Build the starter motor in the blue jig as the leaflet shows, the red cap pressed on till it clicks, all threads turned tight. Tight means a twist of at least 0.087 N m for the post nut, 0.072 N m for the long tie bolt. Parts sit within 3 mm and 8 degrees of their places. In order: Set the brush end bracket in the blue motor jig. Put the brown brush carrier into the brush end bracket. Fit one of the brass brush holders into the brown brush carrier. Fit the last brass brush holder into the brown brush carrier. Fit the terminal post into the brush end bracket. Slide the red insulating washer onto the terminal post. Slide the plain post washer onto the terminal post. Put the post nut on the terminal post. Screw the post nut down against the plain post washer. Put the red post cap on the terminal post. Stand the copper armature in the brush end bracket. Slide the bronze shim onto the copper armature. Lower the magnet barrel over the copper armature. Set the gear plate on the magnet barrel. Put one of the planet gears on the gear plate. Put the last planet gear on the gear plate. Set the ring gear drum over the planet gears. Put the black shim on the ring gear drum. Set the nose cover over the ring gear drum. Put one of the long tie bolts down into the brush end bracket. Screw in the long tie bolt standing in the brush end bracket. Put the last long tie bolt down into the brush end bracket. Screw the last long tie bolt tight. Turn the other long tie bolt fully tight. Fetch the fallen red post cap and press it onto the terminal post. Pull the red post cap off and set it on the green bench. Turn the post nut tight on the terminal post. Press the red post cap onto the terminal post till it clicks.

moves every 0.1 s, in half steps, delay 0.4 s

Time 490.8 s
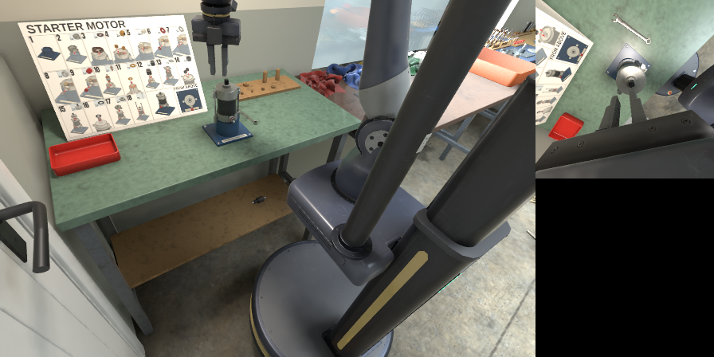C544 R469577431501600499600499491020e541492395

R496518495500542500500
R499514498500520500500
hold
hold
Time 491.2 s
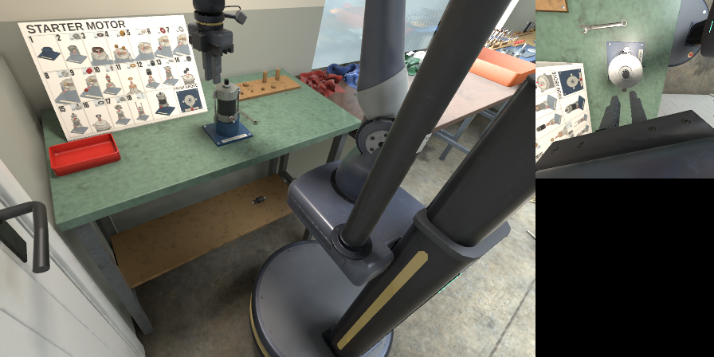C544 R466581429500600499575499434020e538493396

hold
hold
hold
R503506500
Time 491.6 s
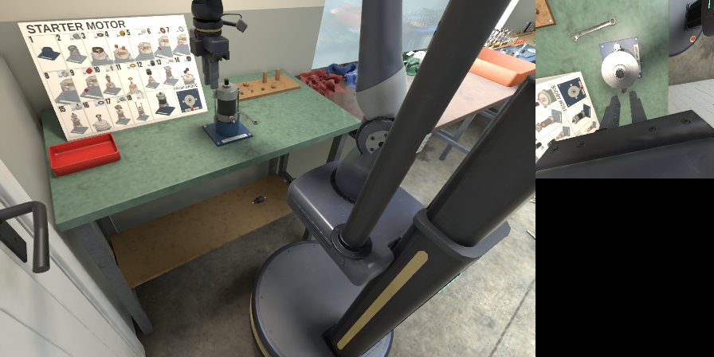C544 R465584428500600499565499424020e536494396

R503512500
R504518499
R504522499
R503518500
R503512500
hold
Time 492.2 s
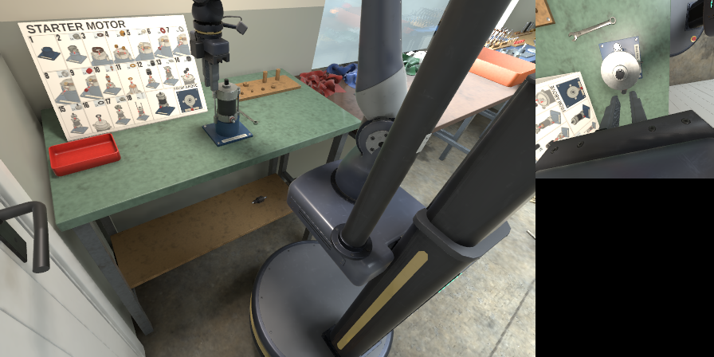C544 R465585428500600499565499424020e536494396

hold
hold
R503498500500468500494
R504498499500442500500
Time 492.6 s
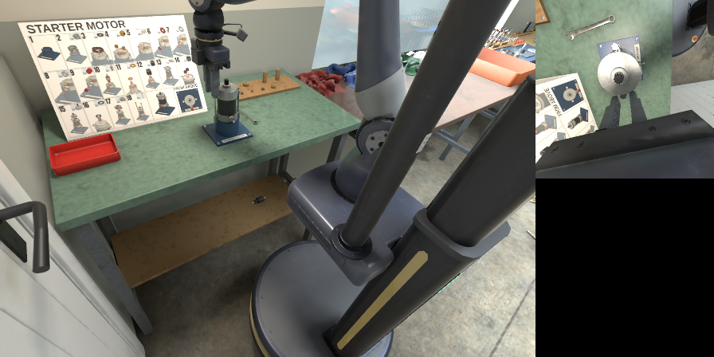C544 R465589428500600499565499424020e535495397

R503500497500458500500
R503500497501486502493
R503498500500508500500
R503498500500518500500
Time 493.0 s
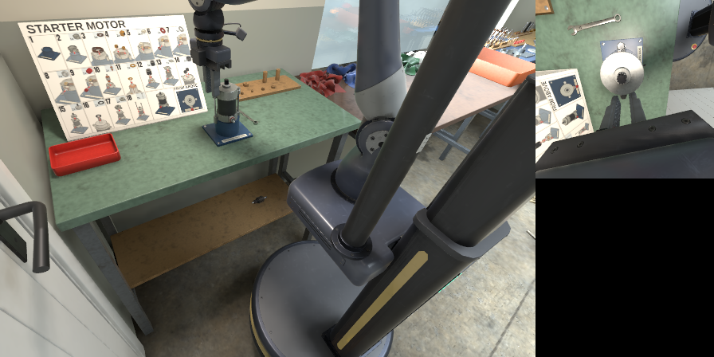C544 R465589428501600499576499435014e535495397

R503498500500514500500
R503498500
hold
hold
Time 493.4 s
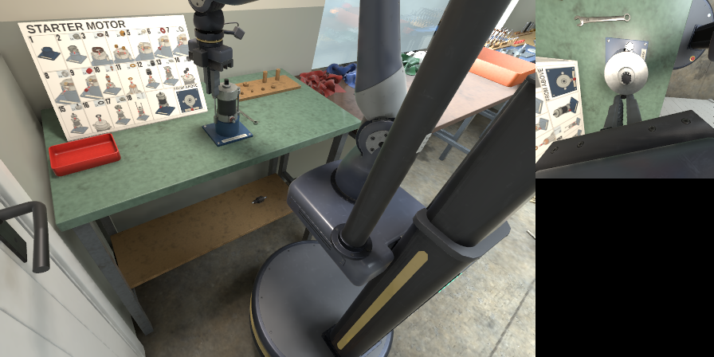C544 R465589428501600499581499442009e535495397

R501498502500544500500
R498498504500580500500
R500498503500558500500
R501498502500524500500
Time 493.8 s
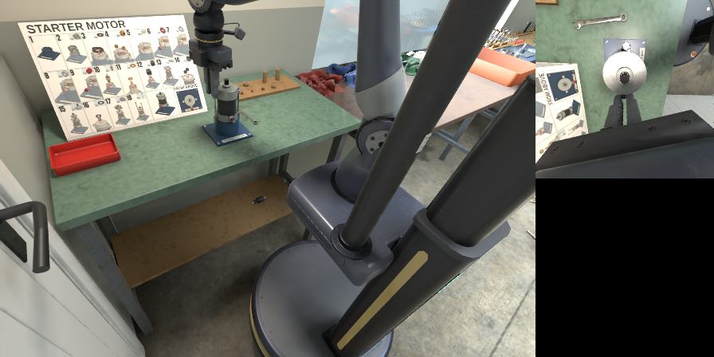C544 R465589428500600499579499438009e535495397

hold
hold
R503498503500544500500
R500498506500582500500
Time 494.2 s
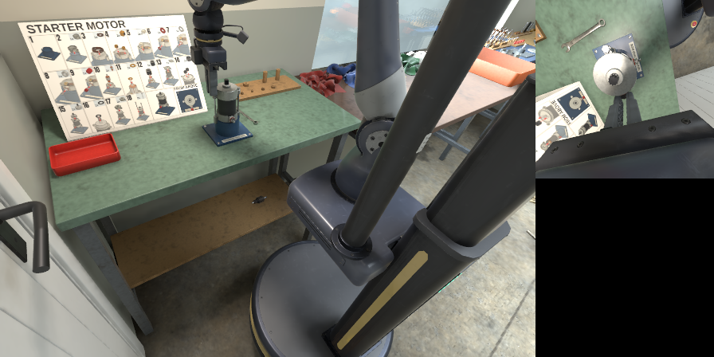C544 R465589429500600499549499413009e535495397

R501498504500560500500
R503498503500522500500
hold
R503498500
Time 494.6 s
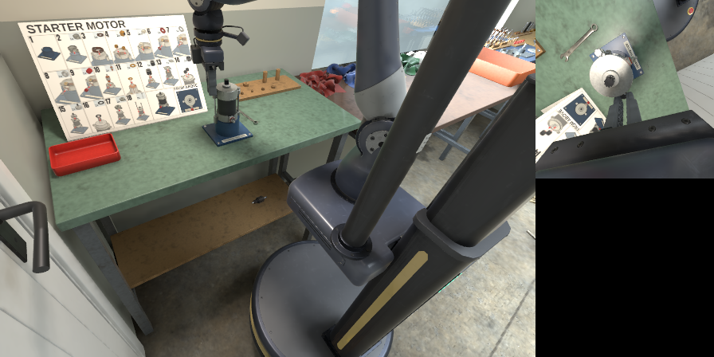C544 R465589429500600499528499404009e535495397

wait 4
R505498496500452500505
R506498492501402502500
R506498492501384502500
R508498493500388500500
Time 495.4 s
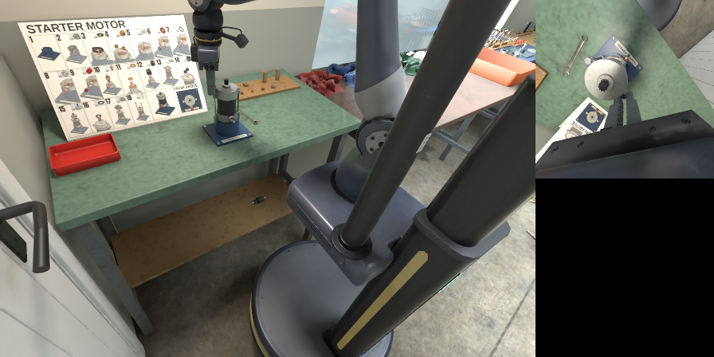C544 R465589429500600499511499401009e534495398

R505500496499432498500
R503500497498478501492
R502500499498506501500
R503498500500516500500
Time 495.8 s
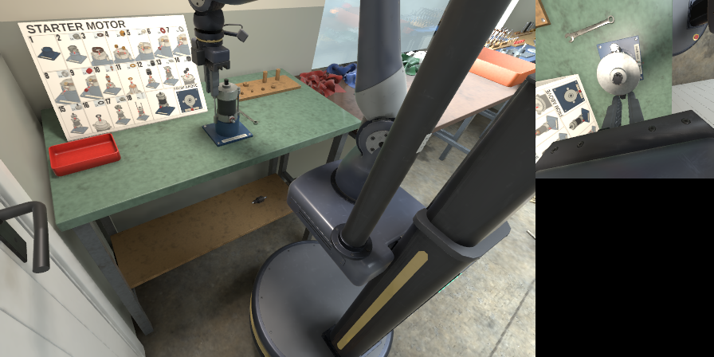C544 R465589428500600500571500430014e535495397

R503498500500514500500
hold
R504498499500502500504
hold
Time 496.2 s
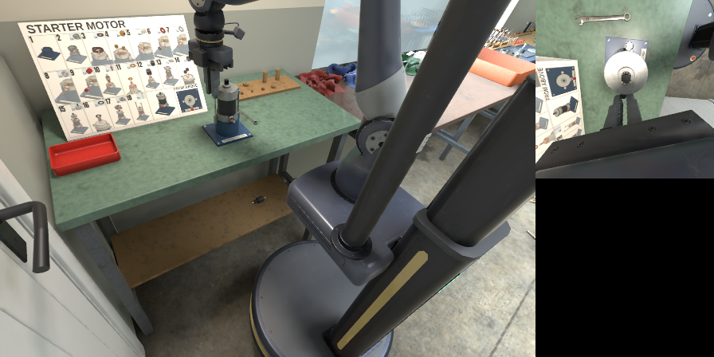C544 R465589428500600499582500442010e536494396

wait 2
R501498502499544498500
R501498504499582498500
R501498504500560500500
R503498500500524500500
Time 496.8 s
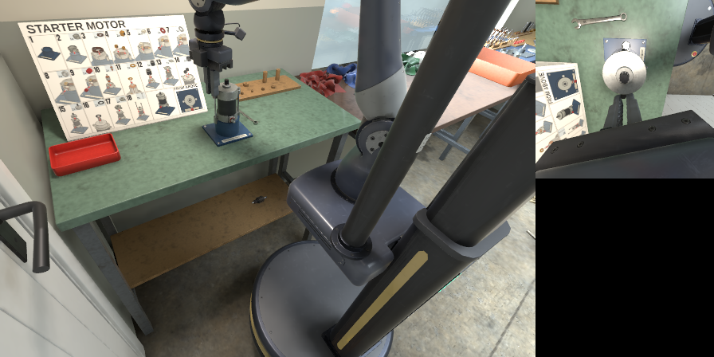C544 R465589428500600500579500439010e536494396

hold
hold
R503498503500546500500
R501498504500584500500
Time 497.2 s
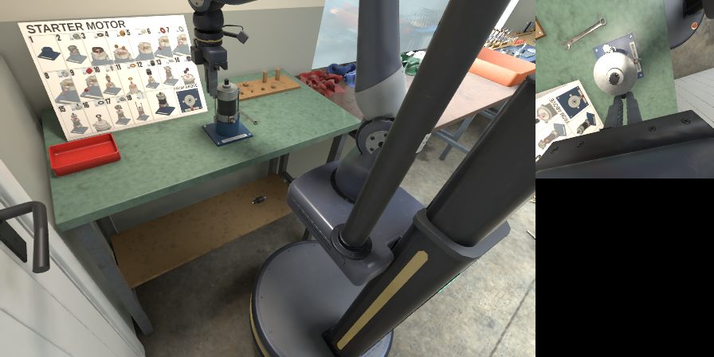C544 R465589428500600499551499414010e535495397

R503498503499562498500
R504498502500522500500
R503498500
hold
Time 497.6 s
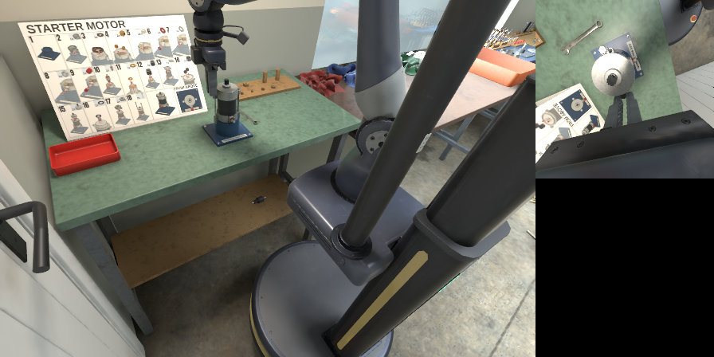C544 R465589429500600499538499407010e535495397

R503498500500502500500
R503498500500510500500
R503498500500518500500
R503498500500514500500
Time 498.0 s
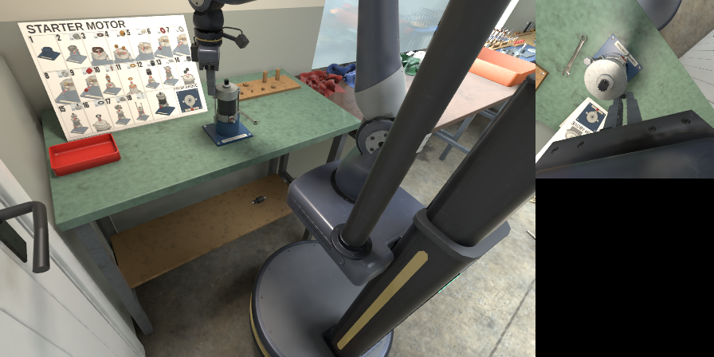C544 R465589429500600499511499401010e535495397

R503498500500508500500
hold
hold
R505498496500466500510
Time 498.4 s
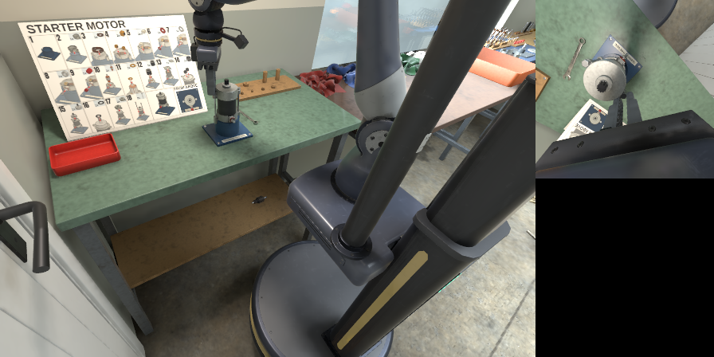C544 R465589429500600499503499400010e535495397

R505498493500428500504
R505498493500414500500
R505500496500414500500
R505500496500412500500
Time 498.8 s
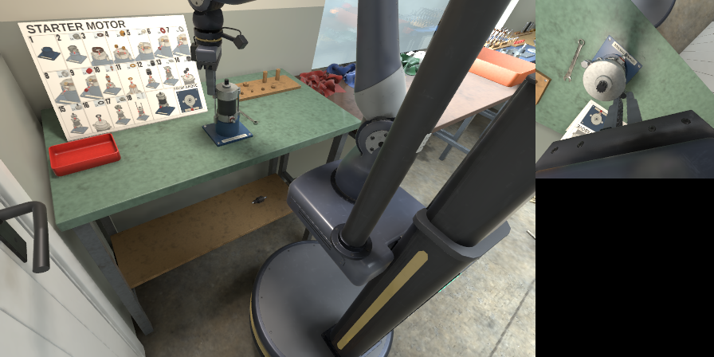C544 R465589429500600499504499400010e535495397

R505500496498420501500
R506498498498450501500
R504498499500482500492
R501498502500506500500
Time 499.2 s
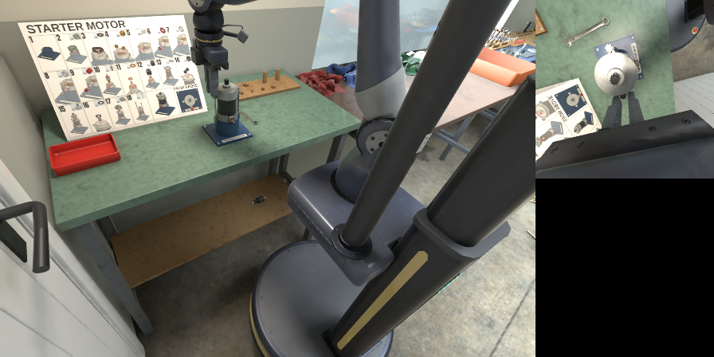C544 R465589428500600500563499423014e535495397

R500498500500518500500
R503498500500514500500
hold
hold
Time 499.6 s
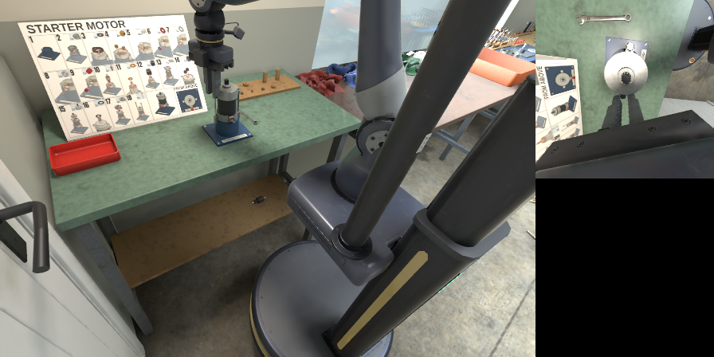C544 R466589428500600499584499445011e536494396

R503498500500502500504
hold
R503498500500500500500
hold
hold
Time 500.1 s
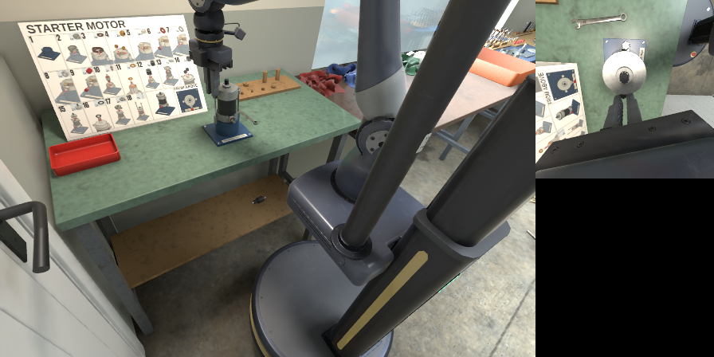C544 R465589428500600499579499439010e535495397

R501498502500544500500
R500498503500580500500
R500500503500558500500
R501500502500520500500
R503500500500504500504
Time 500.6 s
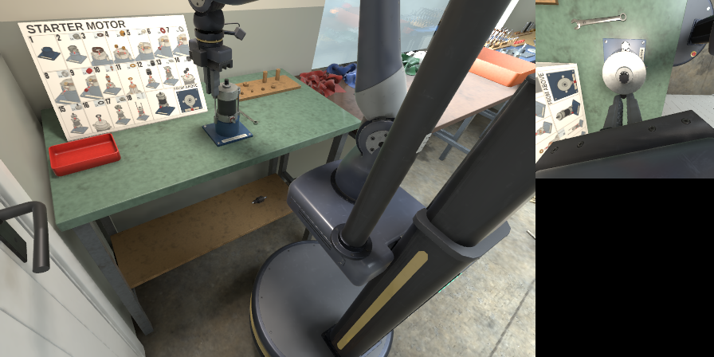C544 R465589428500600499576499435010e535495397

hold
hold
hold
R503500503500544500500
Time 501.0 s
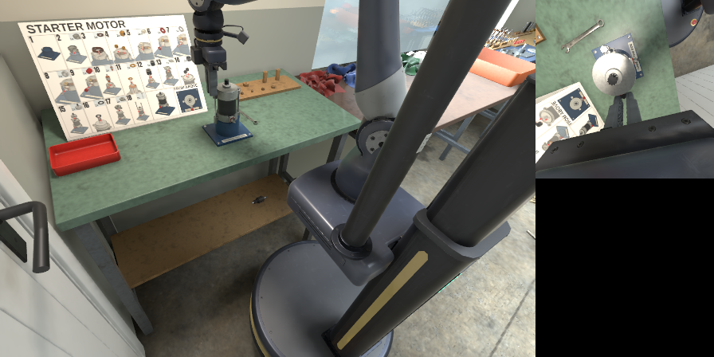C544 R465589428500600499549499413009e535495397

R501500504500582500500
R501500504500562500500
R501498502500524500500
hold
hold
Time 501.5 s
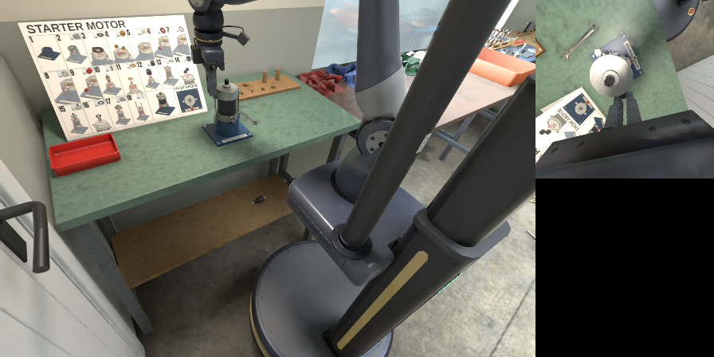C544 R465589429500600499529499404009e535495397

R503500497500452500510
R505500493500402500505
R506500492500382500500
R506498495498390501500
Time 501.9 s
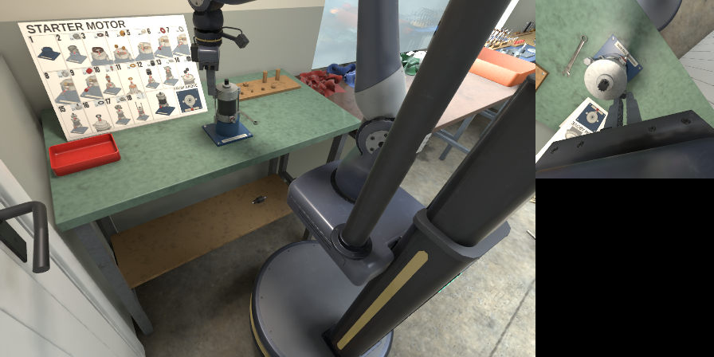C544 R465589429500600499511499401009e535495397

R506498498498428501500
R504498499500478500492
R503498500500506500500
R503498500500518500500
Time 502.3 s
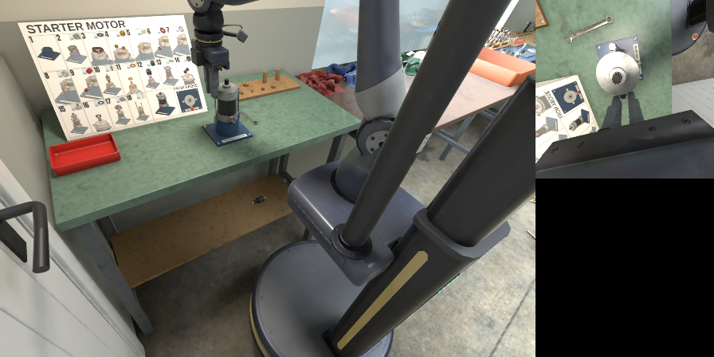C544 R465589428501600499571499430014e535495397

R503498500500514500500
hold
R503498500500502500504
hold
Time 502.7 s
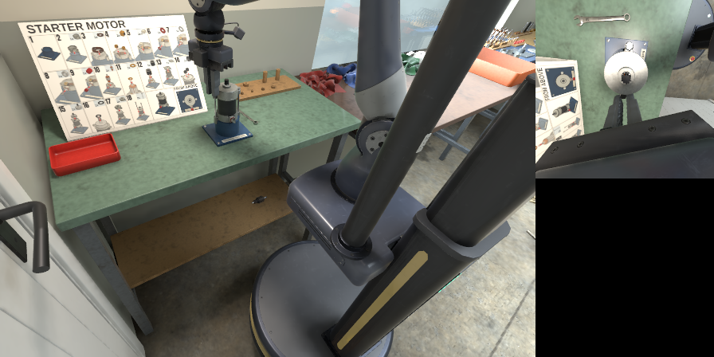C544 R466589428500600499582499442010e535495397

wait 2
R501498502500544500500
R500498503500582500500
R500498503500560500500
R501498502500522500500
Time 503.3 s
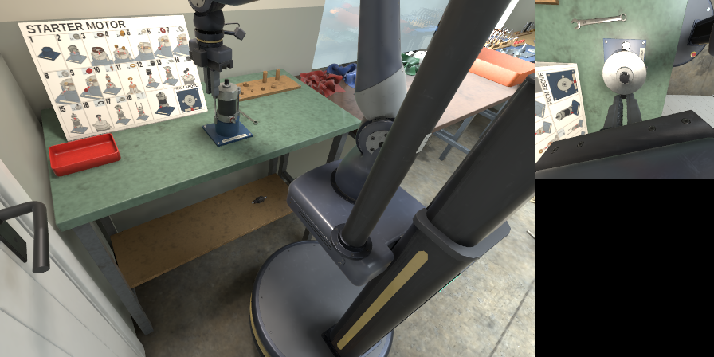C544 R465589428500600499579499439010e535495397

R503498500500504500500
hold
hold
R501498502500544500500
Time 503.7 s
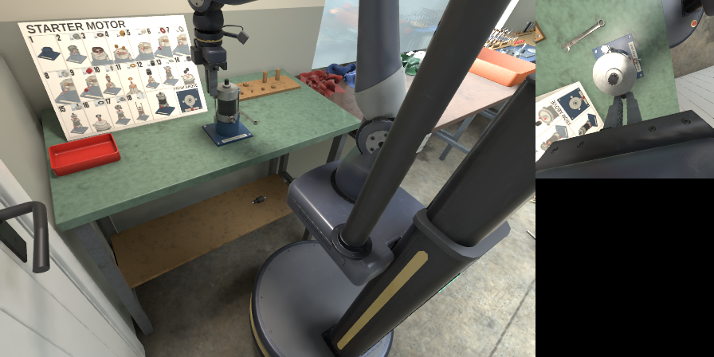C544 R465589428500600499549499413010e535495397

R501498504500582500500
R501498504500560500500
R503498500500522500500
R503498500
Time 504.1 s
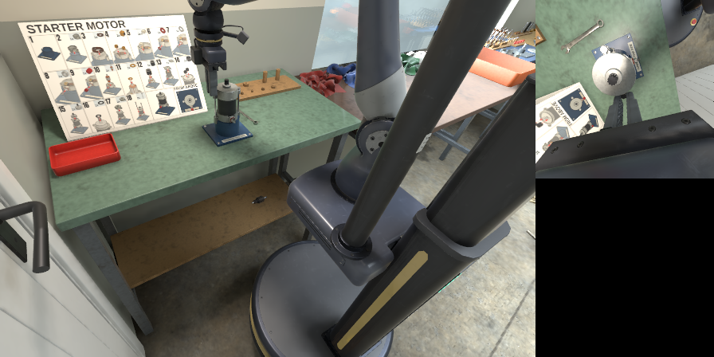C544 R465589429500600499545499411010e535495397

hold
R503498500500502500504
R503498500500510500500
R503498500500518500500
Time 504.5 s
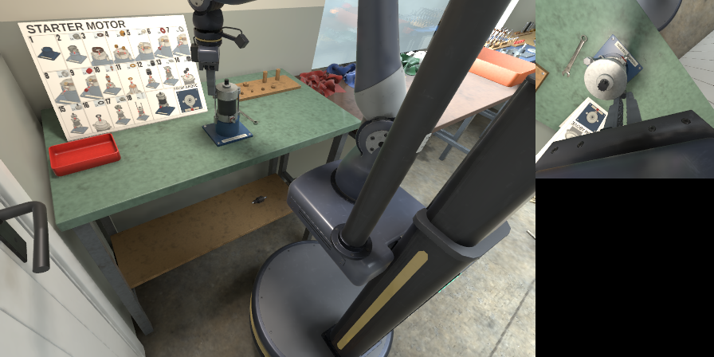C544 R465589429500600499510499401009e535495397

R503498500500514500500
hold
hold
R503498497498466501510
R503498495498430501505
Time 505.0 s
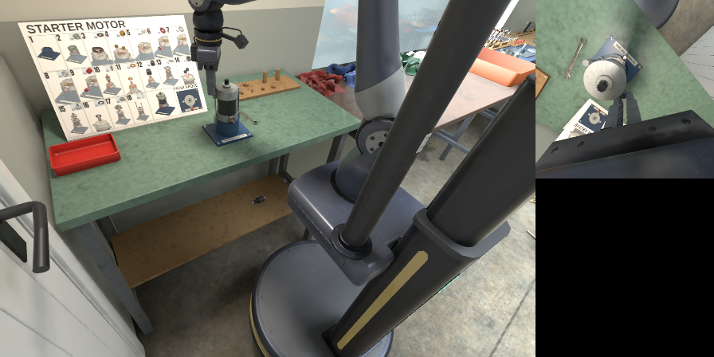C544 R465589429500600500504500400009e535495397

R505500493500414500500
R506500495500414500500
R506498495500414500500
R505498496500420500500
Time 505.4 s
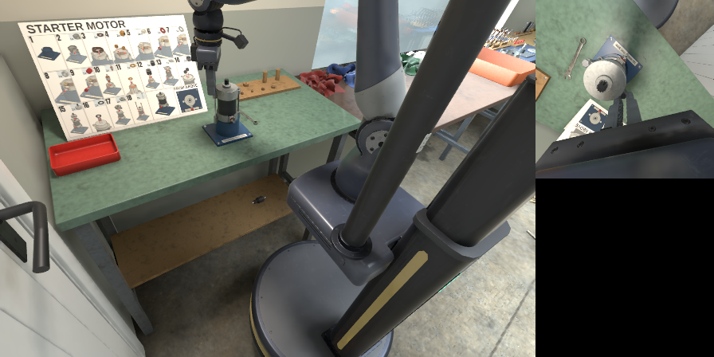C544 R465589429500600499512499401013e535495397

R503500497500450500500
R503500500500484500492
R503498500500506500500
R503498500500518500500
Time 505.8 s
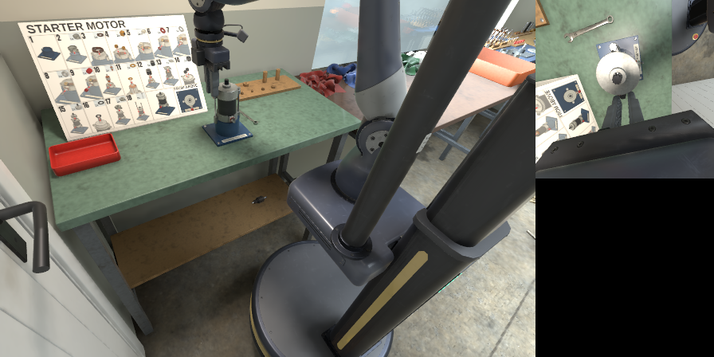C544 R465589428500600499570500428014e535495397

hold
hold
R504498499500502500504
hold
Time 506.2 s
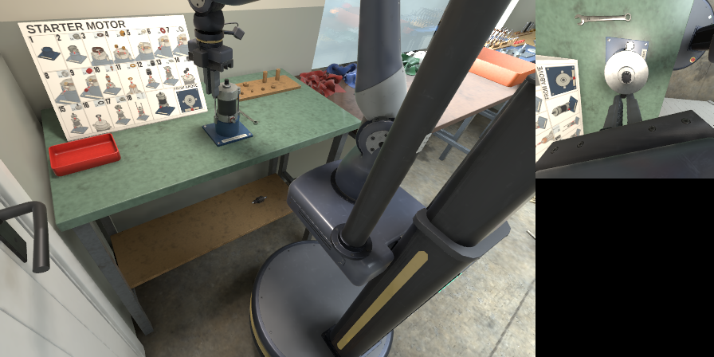C544 R465589428500600500583500444010e535495396

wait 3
R501498502499546498500
R500498503499582498500
R501498504500562500500
R505500503500524500500
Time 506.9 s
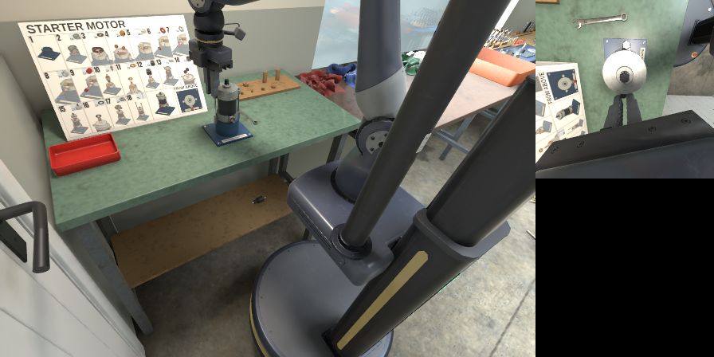C544 R465589428500600500579500439010e536494396

R508502503500506500507
hold
R507502502500500497500
hold
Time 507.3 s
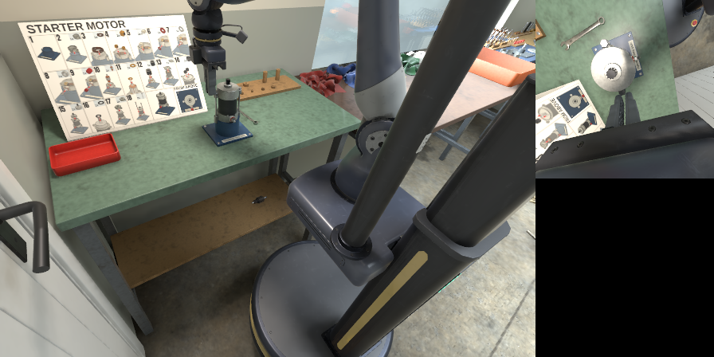C544 R464589428499600499550499413006e535495397

hold
hold
hold
hold
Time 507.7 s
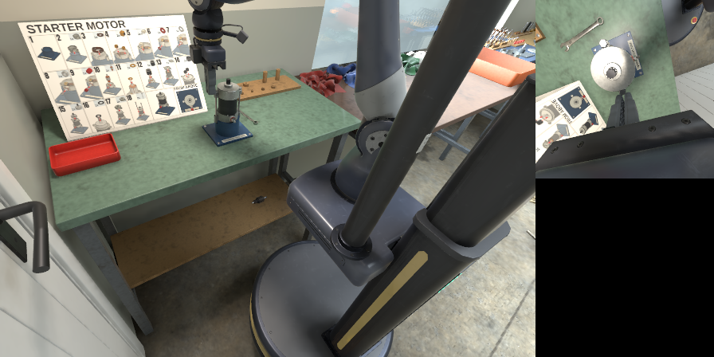C544 R464589428499600499549499413004e535495397

R503498500500500500500
hold
hold
hold
hold
R504498502500500500511
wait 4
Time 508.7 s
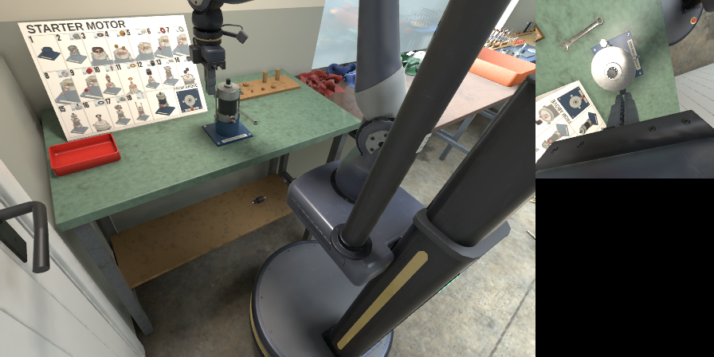C544 R464589428499600499549499413003e535495397

R504502502502496499500
R508504503502492499500
R507502502502494499500
hold
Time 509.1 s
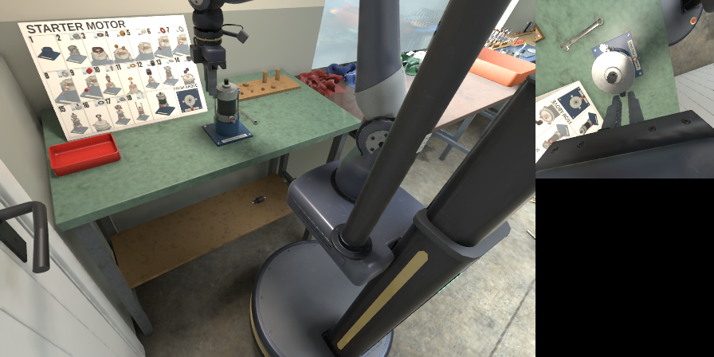C544 R464588428499600498549499413014e535495397

hold
R503500500
hold
hold
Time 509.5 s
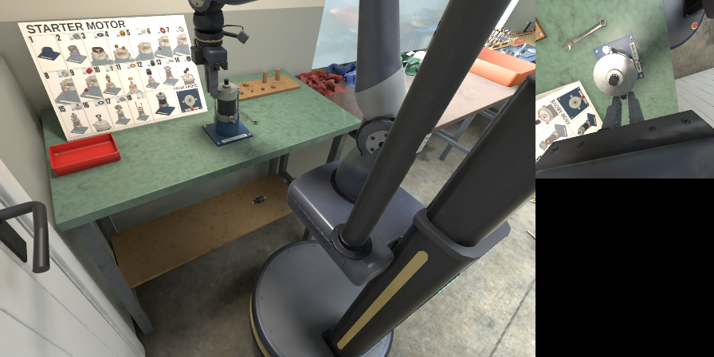C544 R465589429500600500552499415014e535495397

hold
R504498499500450500500
R507498496498408501500
R506498498498430501500
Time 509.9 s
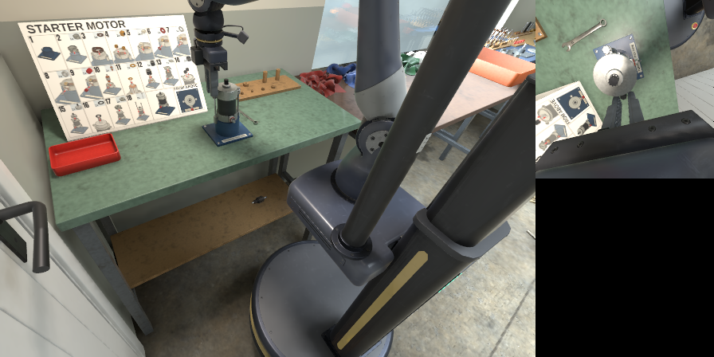C544 R465589429500600500552499415014e535495397

R503498500500478500492
R503498503500506500500
R503500503500518500500
R503500500500514500500
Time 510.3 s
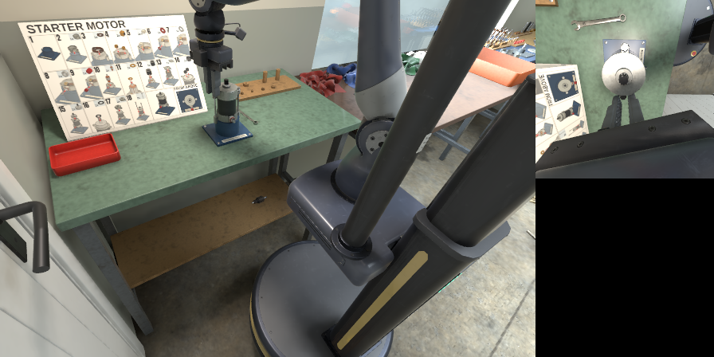C544 R466589428500600499582499442014e535495397

hold
hold
R503500500500502500504
hold
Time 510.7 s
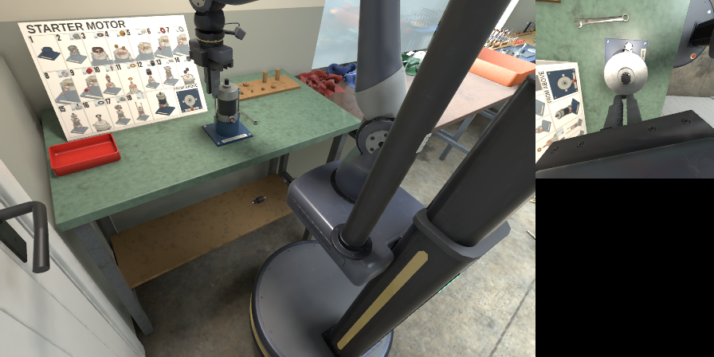C544 R466589428500600499580499440010e535495397

hold
R501500502500546500500
R500500503500582500500
R500500503500560500500
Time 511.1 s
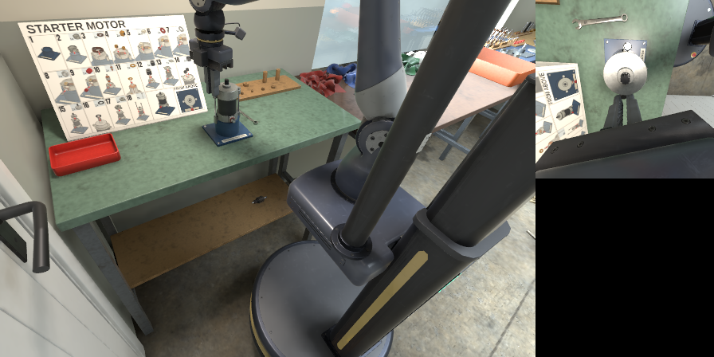C544 R466589428500600499579500439010e535495397

hold
R503498500500504500500
hold
hold
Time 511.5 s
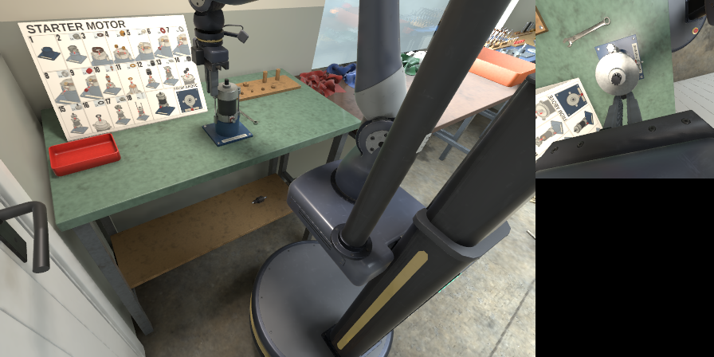C544 R465589429500600499553499415010e535495397

R503498503500544500500
R501498504500582500500
R501498504500562500500
R501498502500522500500
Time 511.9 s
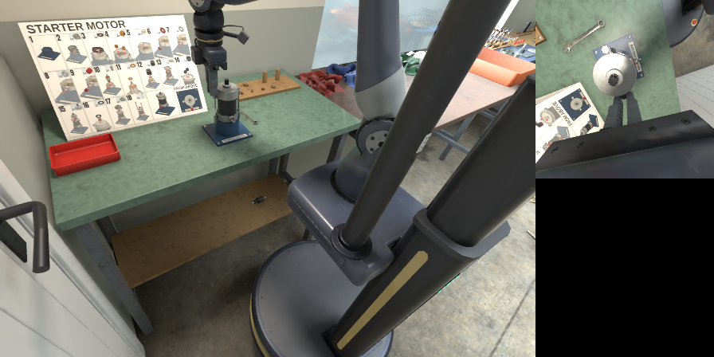C544 R465589429500600499549499413010e535495397

hold
hold
R501498502500510500500
R501498502500518500500
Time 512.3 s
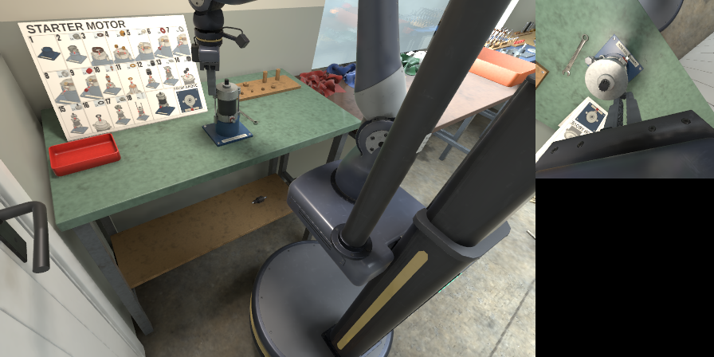C544 R465589430500600499511499401009e535495397

R501498502500514500500
hold
hold
R504498499501466502510
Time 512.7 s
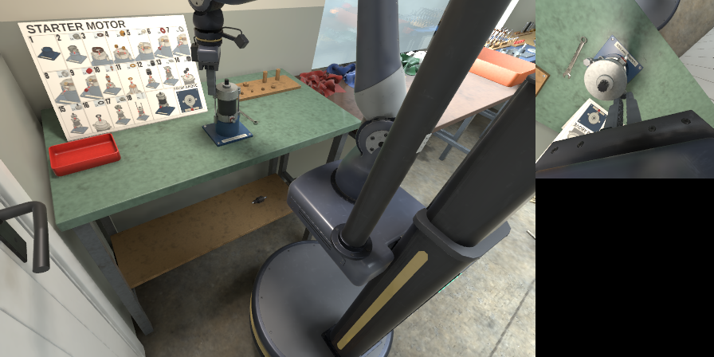C544 R465589430500600499506499400009e535495398

R505498496501430502505
R505498496500416500500
R505500493500412500500
R506500495498412501500
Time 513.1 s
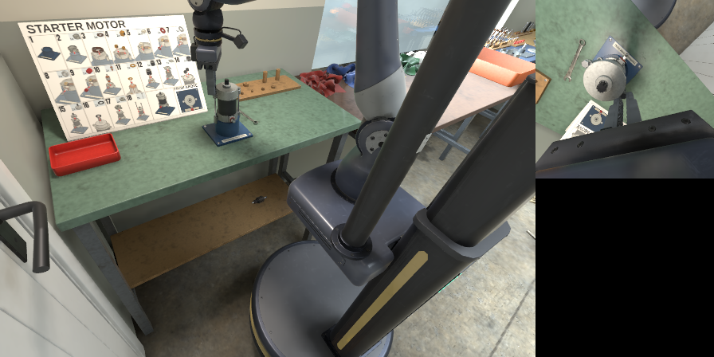C544 R465589430501600499506499400009e534495398

R506500495498418501500
R504500499500448500500
R503498500500484500492
R503498500500508500500
